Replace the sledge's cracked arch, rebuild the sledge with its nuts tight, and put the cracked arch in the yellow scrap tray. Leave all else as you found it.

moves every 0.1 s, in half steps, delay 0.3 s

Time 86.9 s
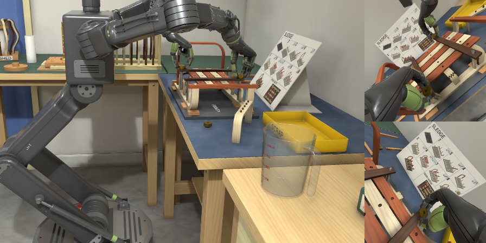C520 R560578608499600499577501564020t515529624i524564625m506564625r490541557l478541552e502525526 L504577641501600500402501482020t514471624i524436625m506436625r490458557l478459552e475515710

R500498500500412500500 L498500499500412500500e507444412
R498498499500406500500 L497500501500404500500e506460417
R497498501500406500500 L498498499500406500500e502468426
R499498502500412500500 L500498500500416500500e494468435
R499498502500420500500 L499500502500422500500e495478448
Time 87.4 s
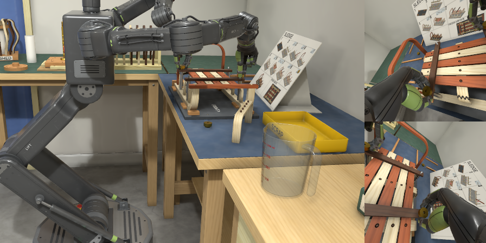C520 R560578608499600500510500599020t515529624i524564625m506564625r490542556l478542551e508538534 L504577641501600500444501417020t514471624i524436625m506436625r490458556l478458551e479504688

R497498501498434499500 L497498501500434500500e493482457
R497498501498464499500 L497498501500464500500
hold
hold
hold
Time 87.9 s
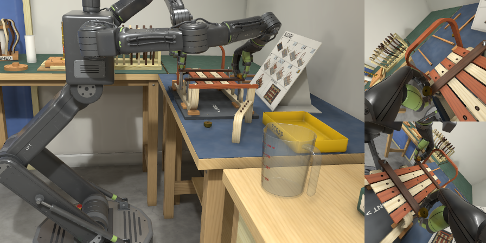C520 R560579608499600500442499582019t515529624i524563625m506564625r490542556l478542551e512539558 L504577640500600501511501401020t515470624i524435625m506436625r490458556l478458551e478498675

hold
L499500502
R496498502 L498500503
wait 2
Rt500509498i499495499m500495499r500501500 Lt501492498i499504499m500504499
R496498502500506500500t500502500i500499500m500499500r500501500 L498500503500508500500t500498500i500501500m500501500
R497498501500534500500t500499500i500502500m500501500r500499500 L498500503500534500500t500502500i500498500m500498500
R496498499500562500500t500497500i500504500m500504500r500499500 L497500501500560500500t500503500i500496500m500496500
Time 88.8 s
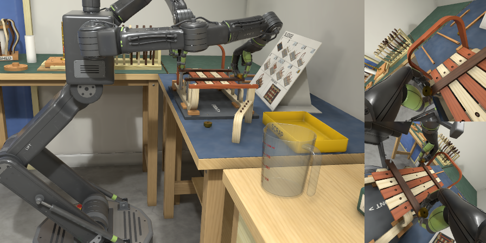C520 R560579608499600500441500581020t515529624i524564625m506564625r490542556l478542551e512538558 L504577641500600501512501401020t515471624i524435625m506436625r490458556l478458551e478498675

R496498499501574498500t500495500i500506500m500506500r500499501l500500501 L497498501500574500500t500505500i500494500m500494500r500500501l500500501e484486528
R496496499501584498500t501495500i499505500m500505500r500499504l500498504e476490404 L497496501498586499500i500496500m500495500r500500503l501502503
R496496502500594500500t501497500l500499503e468470412 L496496502498594499500r500501503l500501503
R495496504500594500500r500499507l501498505 L495498504500592500500r500502506l501502505
R495496504501588498500l500500503 L498500503500586500500l500500503
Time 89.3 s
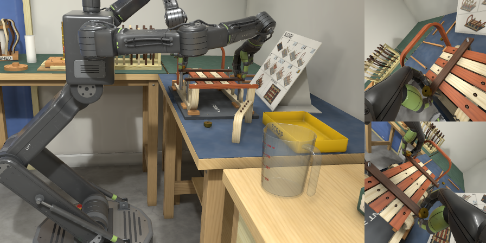C520 R560579608499600500484500599030t514524624i524569625m506569626r490541557l478542551e508539536 L504578641500600500466500406030t515476625i524430625m506431625r490458557l478458552e474495682

R496498502503582499500r500500504l500500502e481456475 L499500502500580500500r500500504l500500503e477512572
R499498502502580501500r500500502l500500502 L497498501500578500500m501500500r500500502l500500502
R499496502500580500500 L496496502500578500500r500500502
R498496503500580500500l501499502e497452525 L498498503500578500500r500500502e467532584
R497496505500580500500e499448540 L498498503498580499500l501500501
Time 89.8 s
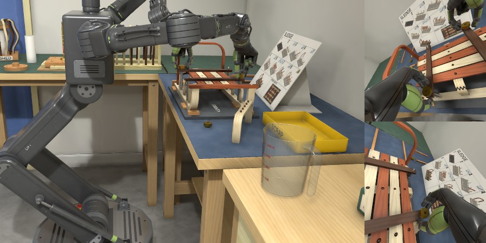C520 R560579608499600500561500579034t515522624i524571625m506571626r490540565l478540557e502527526 L504578641500600500408500461033t515478625i524430625m506429625r490459564l478460558e468497701

R496496502500584500500 L498498503500584500500r500500501e459532571
R499496502500586500500 L498498503500584500500l501501501
R500498500500582500500 L500496500498580499500e472534548
R500498500500576500500 L500500500500574500500
R497498501500572500500e508488569 L500498500500570500500
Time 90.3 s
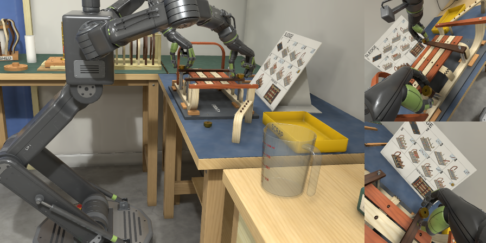C520 R559578608499600500597501523034t515522624i524571625m506571626r490540566l479539559e502517533 L504578641500600501404500528033t515478625i524430625m507429625r490459566l479460559e460505718

R497500501500572500500 L499498497500572500500e516578530
R497498501500574500500 L498498499500576500500e531606526
R499498502500578500500 L499500502500580500500e539608510
R500498500500584500500 L498498499500586500500e548604490
R499498497500598500500 L499498497500600500500
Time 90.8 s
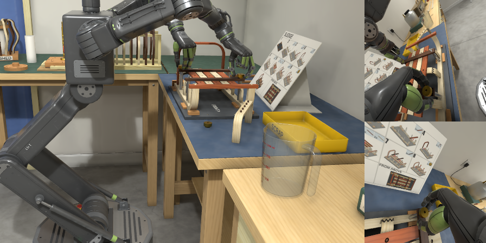C520 R560578608500600500584500446034t515522624i524571625m506571626r490540566l479539559e505513555 L504577641500600501451499587033t515478625i524430625m507429625r490460566l479461560e460524729

R498498496499592502500 L499498497498596499500
R497498498500554500500 L499498494498558499500
R497498498500516500500
hold
hold
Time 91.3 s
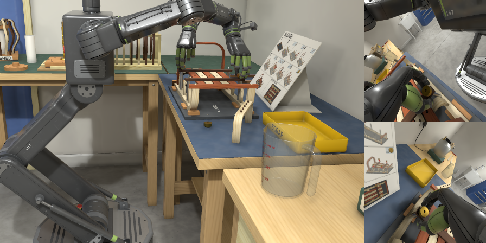C520 R560578609499600500521500402034t515522624i524571625m506571626r490540566l479539559e507520574 L504577642500600500530500595033t515478625i524430625m507429625r490460566l479461560e472540723

hold
L500498500
R502500497 L501498498
L501498496
R499498497
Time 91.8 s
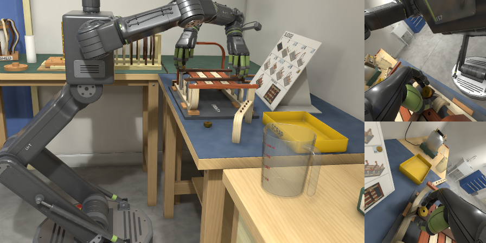C520 R559578609499600500518500402034t515522624i524571625m506571626r490540566l479539559e507521575 L504577642500600500532500595033t515478625i524430625m507429625r490460566l479461560e472540722

R499498497
L498498499
Rt500502500i500499500m500498500 Lt500498500m500501500
R498498496t500512500i500488500m500488500 Lt500487500i500511500m500512500
Rt500512500m500488500
R498496496501498498500t500504500i500496500m500498500 L498498499501498498500t500494500m500507500
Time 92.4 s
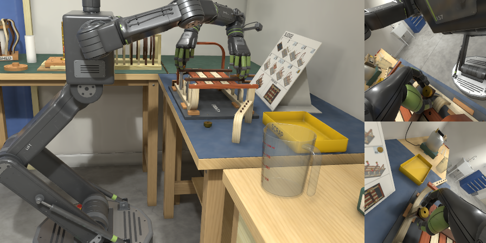C520 R560578609499600500518500402033t515522624i524571625m506571626r490540566l479539559e507521575 L505577641500600500532500595033t515478625i524430625m507429625r490460566l479461560e473540722

R497498498t500504498i499501499m500500498r500500499 L497500501501496498500t501496498i499499499m499501498r500500499l500500499
R498498499500468500500t501510496i499499498m500498497r500500497l500500498e499482477 L497500501500468500500t501489496i498500499m499503497r500500497l500500498
R499498497500424500500t501513496i499496498m500495497l501500497 L499500502500424500500t502485495i498503498m499505497l501500497
R496496495500404500500r500500497 L497498501500404500500t502487496i499505498m500506497r500500497e447464541
R495496497500408500500t500513497i499492498m500493498r500500497l501501498e491474418 L495498497500408500500t502487496i499509498m500509497r500500497l501499497
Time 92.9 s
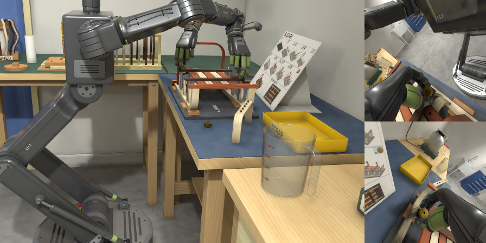C520 R560579608500600500522501402022t515528625i524565626m506565626r490540565l479539559e507519572 L504577641500600501528499596021t515471625i524435626m506435626r490460566l479461559e471540724

R498496496501414498500r500500497l500500498 L498498496500414500500r500500497
R499496497501418498500t499512496r500500497l500500498 L499498497500416500500r500500497l500500498
R499496497500418500500t499511496i499494498m500495498r500500497l500500498e490500423 L498498499500418500500i499507498r500500497l500500498
R499496497500418500500t499512496l500501498 L497498498500418500500e508452478
R499498497502414501500r500501498l500501498 L497498498500412500500t501486496r500499497l500499498
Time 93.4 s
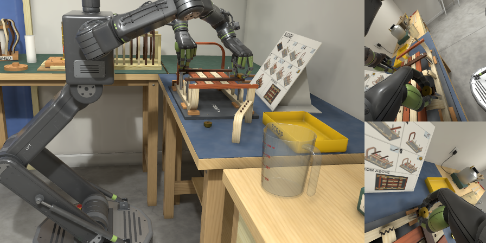C520 R560578608500600500583500444020t516530624i523565625m506564625r490540561l479540555e505513554 L504578641500600501456499590020t515470624i524435625m506435625r490460561l479460555e462532731

R499498497502410501500t499513497i500493499m500494498l500501498 L498498496500406500500
R499496497503410499500t499511497i500494499m500495498e490532437 L499498497500406500500e549454432
R498496499501412498500t499513496m500494498r499501499l500501499 L499498497500412500500r500499499l500499499
R498498499500418500500i499494498 L498498499500416500500
R500498500502422501500r500501499 L498498499500420500500
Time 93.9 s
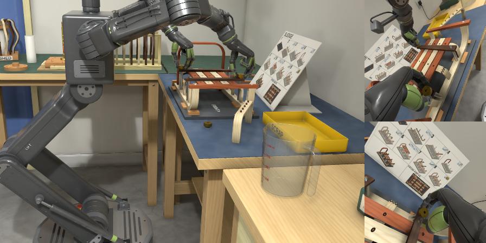C520 R560578608499600500596501528020t516529624i524565625m506564625r491541557l478541552e502519531 L504577641500600500402500522019t513470624i524436625m506435625r490459557l479460552e468517720

R500498500502420501500t499511497m500495498r500502499e516572494 L498498499500420500500t504486496r499498499e537474418
R498498499500418500500t500513497m500494498 L498498499500418500500e528470420
R498498499500414500500t499509498i499496499m500496499 L498498499500416500500e517464419
R500498500501406498500t499510498i499494499 L498500499500408500500e514470420
R499498502501404498500t499511497i499493498m499494498 L497500501499404502500e506468424
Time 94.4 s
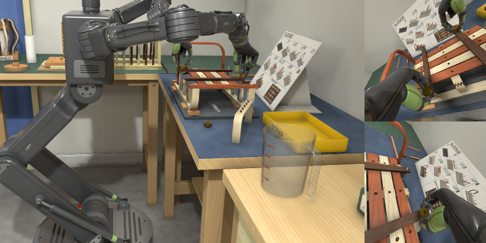C520 R560578608498600500549501587020t515530624i524565625m506564625r490543556l478542551e504533527 L504577641501600500415501447019t514470624i524436625m506435625r490457556l478459551e478509699

R499498502499412497500t500512497i499492498 L499498502499412502500e496462432
R499498502498422499500t500512496 L500498500500424500500e496474446
R499500502498428499500 L499498502500430500500e496482453
R497498501498446499500 L499498502498446499500
R497498501498474499500 L499498502498474499500
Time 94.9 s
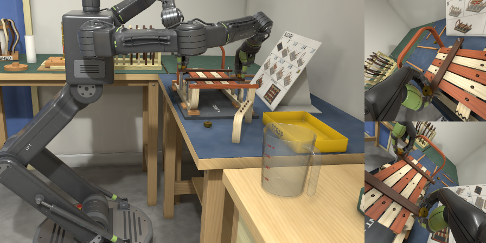C520 R560578608499600501476499597020t515530624i524566625m506564625r490543556l478542551e510539542 L505577641500600501475501403019t514470624i524435625m506436625r490457556l478459551e479501683

R497498501
hold
hold
hold
R497498501
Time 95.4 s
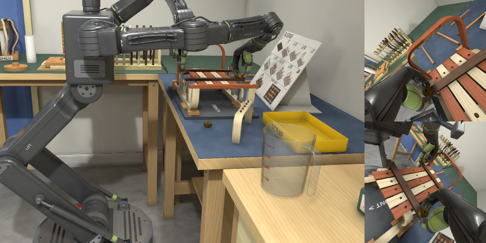C520 R560579608499600500440499580019t515530624i524565625m506564625r490543556l478542551e512538559 L505577641500600500513500401019t514470624i524435625m506436625r490457556l478459551e479499676

R494496501 L496498502
R493496503
L496498502
hold
hold
R496498502500502500500t500507498i499496499m500497499 Lt501492498i499504499m500504499
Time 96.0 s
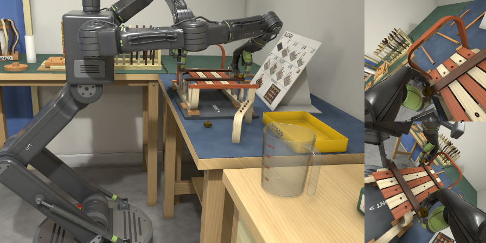C520 R560579608499600500441500581020t515530624i524565625m506564625r490543556l478542551e512538558 L504577641500600500513500401019t514470624i524435625m506436625r490457556l478459551e478499677

R496498502500508500500t500501500i500499500m500499500 L498498503500508500500t500499500i500501500m500501500
R496496502500532500500t500498500i500502500m500502500 L498498503500534500500t500502500i500498500m500498500e491490506
R496496502500558500500t500497500i500504500m500504500 L496498502500558500500t500503500i500496500m500496500
R496498499500572500500t500496500i500506500m500507500r500499502l500499501 L494498501500572500500t500505500i500494500m500494500r500501502l500500502
R496496499500584500500t501496500i500504500r500498504l500499504 L496498502500582500500t500505500r500502504l500501503
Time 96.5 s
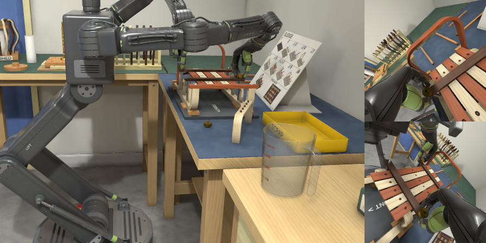C520 R560578608499600500445500584022t515528624i524565625m506564625r490543556l478542551e512538557 L504577641500600500507500400021t514472625i525435625m506435625r490457556l478459551e478499677

R496496502500594500500r500499503l500499503e469476411 L498498503500592500500t500503500i499498500r501503505
R496496502501594498500t500499500m501501500r500499506l501499505 L498498503500594500500r500501506l501502505
R496498502501588498500l500500503 L496498502500588500500l501500503e475502568
R495498504503582499500r500500503l500500503 L496498502500580500500r500499503l500500503
R496498502502580501500r500500502e486448495 L499498502500578500500r500500502l500500502
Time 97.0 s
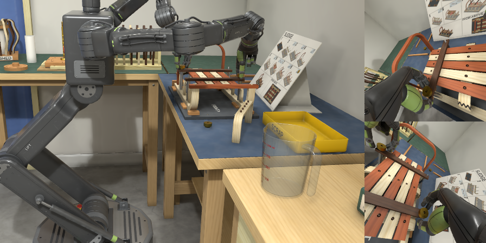C520 R560578608499600499518501598033t515523624i524571625m506571625r490541560l478540554e507537533 L504577641500600500436500423033t514477625i524429625m506429625r490460561l478460554e474496686

R498496503500578500500r500500502 L499498502500578500500l501501502
R498496503500580500500l501500501 L498498503500578500500r500501501l501500501e467532584
R498498503500582500500r500499501e500450539 L496498502498580499500l500500501
R499496502500584500500 L496498502500582500500r500500501l500500501e457532573
R499496502500586500500l500499501 L498498503500584500500
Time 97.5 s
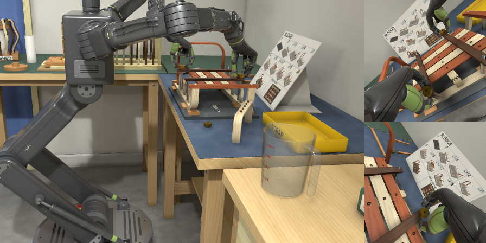C520 R560578608499600500585501553033t515523624i524571625m507571625r490541565l478540558e501522528 L504577641500600501400500496034t514478625i524429625m506429625r490460565l479461559e465502711

R497498501500584500500e510474570 L499498502500582500500e469536552
R499496502500576500500 L500498500500576500500
R499498502500572500500 L501496498498572499500
R497500501500574500500e510496574 L501498498498574499500e512576528
R498498499500578500500 L498498499500578500500e530600520
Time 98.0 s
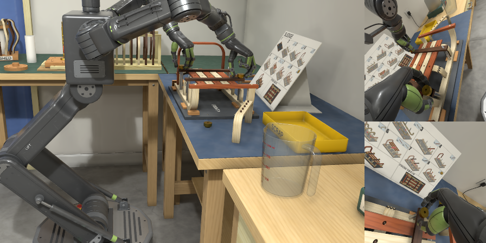C520 R560578608500600500598500479033t515523624i524571625m507571625r490540566l478539559e503513544 L504577642500600501424499566034t514478625i524429625m506429625r490460566l479461560e457511726

R500496500500580500500 L497500501500582500500e540606506
R500498500499588502500 L498498499500590500500e555608484
R498498499500600500500 L499498497501602498500
R498498499500592500500 L499500497500594500500
R497500498500550500500 L498500496500554500500
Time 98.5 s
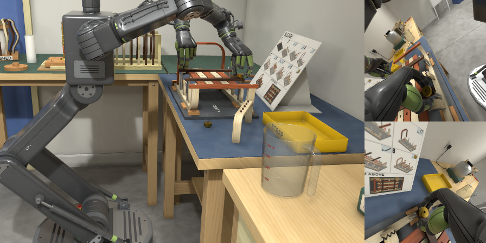C520 R560578609499600500557500418033t515523624i524571625m507571625r490540566l478539559e506514564 L504577642500600500489500599034t514478625i524429625m506429625r490460566l479461560e465536729

R495498497500514500500
R495496497
hold
L500498500
hold
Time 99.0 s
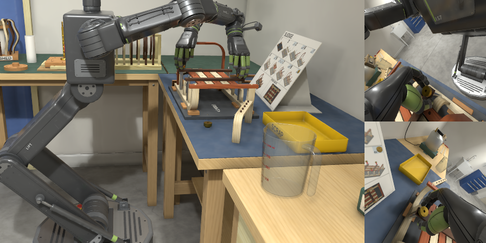C520 R559578609499600500517500402033t515523624i524571625m507571625r490540566l478539559e507520575 L504577642500600500533500594034t514478625i524429625m506429625r490460566l479461560e473541723

hold
R501498496 L499498494
L499498494
R499498494
hold
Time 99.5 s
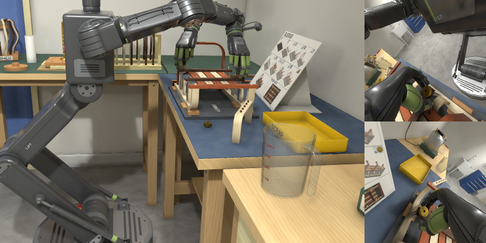C520 R560578609499600500518500402033t515523624i524571625m507571625r490540566l478539559e507520575 L504577642500600500532500595034t514478625i524429625m506429625r490460566l479461560e473541722

hold
R498498496t500503500i500496500m500496500 L498498499t501496500i500503500m500504500
R499498494500498500500t500511500i500488500m500488500 L498498499500498500500t501487500i500511500m500512500
Rt500511500i500488500m500488500 Li500511500m500512500
R497498498500490500500t500510500i500494500m500497500 L498498499500490500500t500499499i500501500m500501499
R498498499500450500500t500504499i499499499m499497498 L498500499501450498500t501494497i499501498m500501497r500500499l500500499
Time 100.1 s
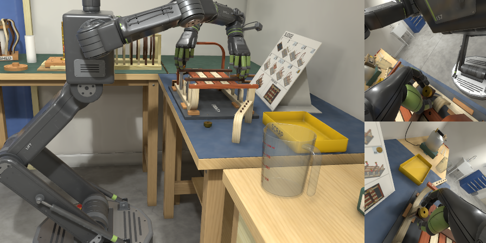C520 R560578608499600500518500402029t515525624i524568626m507569626r490540566l478539559e507520574 L504577641500600500532500595029t515475625i524431625m506431626r490460566l479461560e473541722

R498500499500410500500t501509497i499496498m499495497r500501498l501500498e493462425 L498500499501410498500t501488496i499503498m500504497r500500497l501500497e449472543
R495498497501402498500t501514495i498493497m500492496r500500497 L496496499500402500500t502486496i499506498m500506497
R495498497501410498500t500515495r500500497l501500497 L497496498498408499500t502488497r500500497l501500497e459456525
R498498496502414501500m500493497r500500497 L498496496498414499500m500507498r500500497
R499498497502416501500r500500497l501500498e489496420 L498496496500416500500t502488497r500500497l500500498
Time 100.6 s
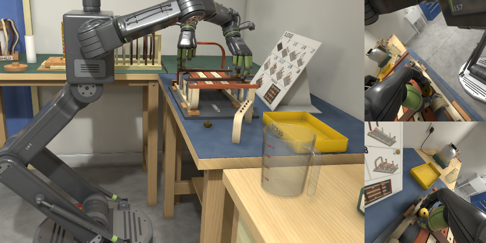C520 R560578608499600500560500420020t516528625i524562626m506564626r490540565l479539558e506514561 L504577642500600501487499599021t515470624i524434625m506435625r490460564l479461558e464536729

R499498497500418500500t499514496r500500497l500500498 L498496496500418500500t502489497r500500497l500500498
R498498496500416500500 L498498496500416500500t502488497r500500497l500499498e518454471
R498498496503412499500t498514496r500501497l500500498 L498498496500410500500l500499498
R499498494503408499500e490532430 L499498497500404500500r500499498l500499498
R501498496500410500500l500501498 L499498497500408500500r500499498l500499498
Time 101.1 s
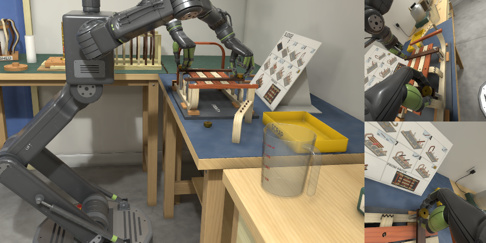C520 R560578608499600499599501487019t516529624i524562625m506563625r490540560l479539555e503514540 L504577641500600501420500561020t515470624i524435625m506435625r490460560l479461554e462524728

R501498496500418500500r499501498 L499498497500416500500
R501498496502420501500 L499498497500418500500e544466421
R502498497502420501500e511568484 L498498499500418500500r500499499l500499499
R502498497502420501500r500502499l500501499 L498498499502418501500
R501498496502420501500 L499498497502418501500e522464418
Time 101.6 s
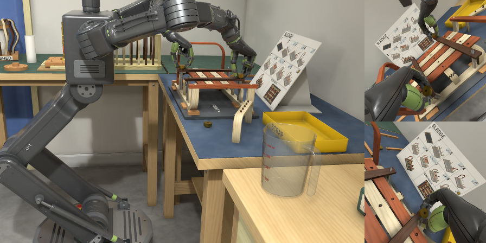C520 R560578608499600499577501563019t516529624i524563625m506564625r490541557l479540552e501524527 L504577641501600500402501483020t515471624i524435625m506435625r490459557l478459551e474514710

R501498496502412501500 L498498499500410500500t503487497r499498499e506442410
R501498496500404500500 L498498499500404500500e504456416
R501500498502406501500 L498498499500406500500t503489497i499505499m499505498e502470426
R500500500501416503500 L498498499500416500500t503488497m499506498e501478442
R498500499499424502500 L499498502500424500500i499506498e495480451
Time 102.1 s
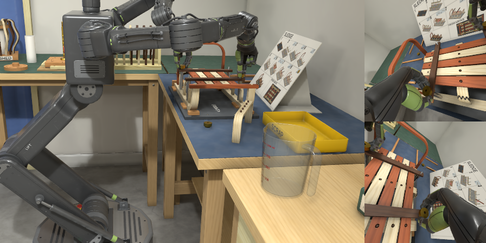C520 R560578608500600500509500600019t516530624i524563625m506565625r490543556l478541551e507537534 L504577641501600500444501417020t515471624i524435625m506435625r490457556l478458551e479503688

R497500501499436502500t498512496m500491497l500501500 L499498502500436500500t502488496i499507498
R497500501499462502500 L497498501500462500500
R497500501500486500500 Lt502490497i499505499m500505498
Lt501492498i499504499m500504498
hold
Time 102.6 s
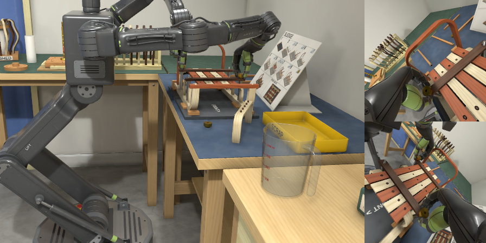C520 R560578608499600500443499582019t515529624i524562625m507564625r490543556l478542551e512538558 L504577641500600501511501401020t516470624i524435625m506435625r490457555l478458551e479500677

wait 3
L496498502
hold
hold
Rt500513497i500494499m499492497 L499498502m500503499
Rt500506499i500497500m500496499 Lt500496499i500502499m500501499e498494499
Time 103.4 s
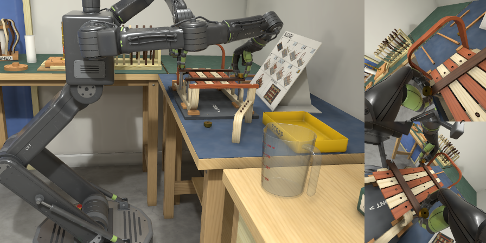C520 R560578608499600501441499581019t514529624i524562625m507564626r490543556l478542551e512538558 L504577641500600501512501401021t516471624i523435625m506436625r490457555l478458551e479500677

R497500501498508499500t500499500i499500500m501500500 L499498502500506500500t500501500i500499500m500499500
R497500501498534499500t500498500i499503500m500502500 L499498502500532500500t500502500i500497500m500498500
R496500499500560500500t500496500i500505500m500504500 L497498501500560500500t500504500i500495500m500496500
R496496499502574501500t500495500i500507500m499506500r500498502l500499502 L496498499500574500500i500497500m500496500
R497494501500582500500t501497500i500507499m500505499r500499504l500499503 L496498499498582499500i500498500r500501501l500501501
R496496502500592500500i500503499m500503499r500497504l501498505e471472415 L498498503498590499500m500498500r500501502l501503503e477492555
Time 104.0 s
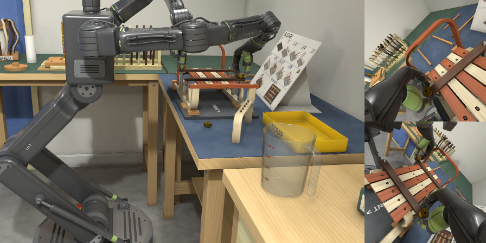C520 R560579608499600499455500590024t514527624i523564626m507567626r490543556l478542551e512538553 L505577641500600501496501400025t515474624i524433625m506434625r490457555l478458551e478499677

R495496504501594498500i500501500m500500499r500499505l501499503 L497496505500592500500t500501500r500502506l501502505
R493496503501586498500m500499500r500500504 L495496504500586500500i500499500r500501504l500501503
R496496502503582499500r500500504l500500502 L496498502500582500500r500501507l500499504
R498498503502580501500r500500502e486448493 L499500502500578500500l500500503e474518577
R498496503502578501500r500500502 L499500502500578500500r500501503
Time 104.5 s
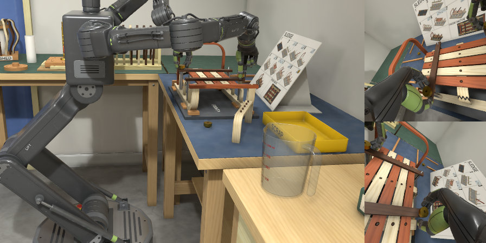C520 R560578607500600499541501591033t515523624i524571625m507572625r490540562l478540556e504532527 L504577641501600500420501440032t515476624i524430625m506430625r490459561l478460555e472497694

R498496503500580500500r500500502l501500501 L498498503500580500500r500500501l500500501
R496498502500582500500e499448540 L498498503500580500500r500500501l501500501e462538580
R499496502500586500500l500500501 L498498503500584500500e454530570
R499496502500588500500l500499501 L496498502500586500500
R499498502500584500500 L499496502500582500500l500501501
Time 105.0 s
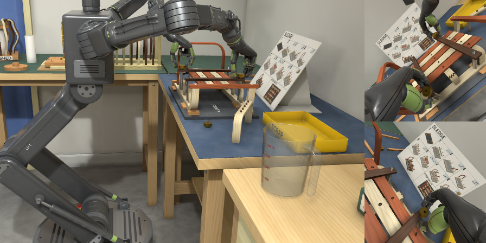C520 R560578608499600500592501539033t515523624i524571625m507571625r490540566l479540558e501519530 L504577641500600500401500511032t515477624i524429625m506430625r490460565l478460558e464505716

R499498502500578500500e511480573 L500498500500576500500
R498498499500574500500 L501498498498572499500
R497496501500574500500 L501498498498574499500e514576526
R497498501499578502500 L498498499500580500500e531602519
R499498502499580502500 L497498501500582500500e540604501
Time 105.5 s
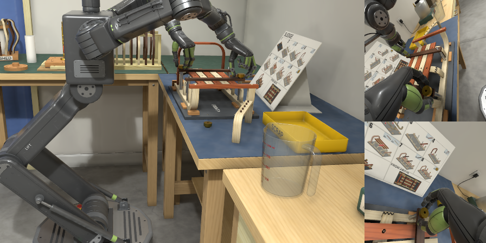C520 R560578608500600500594500465033t515523624i524571625m507571625r490540566l478539559e504512548 L504577641500600500435500576032t515477624i524429625m506430625r490460566l478461559e457515728

R500500500500588500500 L500498500501590498500e552600480
R499500497500602500500 L498500499501602498500
R497498498500588500500 L498498496500590500500
R496498499500546500500 L499498494500548500500
hold
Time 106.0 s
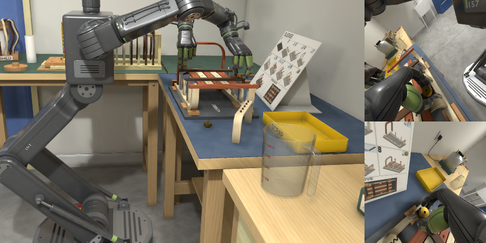C520 R560578608500600500537500407033t515523624i524571625m507571625r490540566l478539559e506517570 L504577642500600501511499599032t515477624i524429625m506430625r490460566l478461559e469540726

hold
hold
L500498500500500500500
Rt500504500i500496500m500496500 Lt500496500i500503500m501503500
R499498494t500511500i500488500m500488500 Lt500489500i500511500m501511500
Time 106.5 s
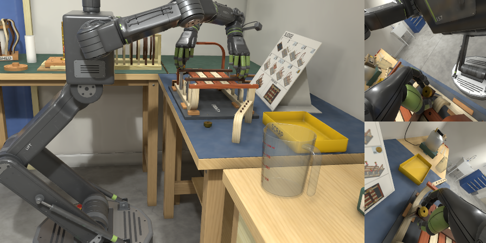C520 R560578609500600500518500402033t515523624i524571625m507571625r490540566l478539559e507520575 L504577641500600500532500595032t515477624i524429625m506430625r490460566l478461559e473541722

R497498493500498500500t500511500i500488500m500488500 L497498498500498500500t500489500
Rt500499500i500500499m500501500 Lt500498500i500503500m500499500
R498498499500492500500t501505497i499501498m499502498r500500498l501500499 L497500501501492498500t501496498i499498499m499500498r500500499l501500499
R498498499500456500500t501512496i499499498m499500498r500500497l501500497e495474465 L497500501501456498500t501490496i499501498m499503497r500500497l501500497
R497496498500414500500t501513496i499496499m500496498r500500497 L498498499500414500500
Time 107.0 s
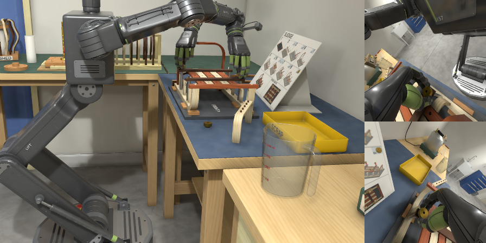C520 R560578608499600500519500402022t515527625i524564626m507564626r490540566l478539559e507520574 L504577641500600500532500595022t515472625i524436626m507434626r490460566l478461559e473542722

R495496497500400500500i499493499m500495498r500500497l501500497 L497498498500400500500t501494498m500504499r500500497l501499497e448460540
R496496495501406498500r500500497 L495496497500406500500t501494498i499505499m500506498r500500497
R498496496503414499500i499492498m500495498r500500497l500500498e491488418 L497496498500412500500t501492498r500500497l501499498
R499496497502416501500t500511497m500495499r500500497l500500498 L498498499500416500500i499505499r500500497l500500498
R499496497500414500500l500500498 L498498499500416500500t501490498i499506499m500507498l500500498
